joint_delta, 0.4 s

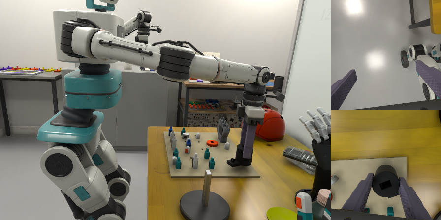R joints 81 30 -90 58 -94 82 -141, 597 -254 75, 0 0 -100, -18 -98 0, 53. L joints 107 102 -74 139 -67 113 -138, 220 380 275, 0 0 -100, 0 -100 0, 128. Torso joints 332. Base. Camera 265 -973 432, 7 95 -29, 100 -5 5

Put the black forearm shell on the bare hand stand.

R554669520700521568588490 L500500500500500500499500 B500500500
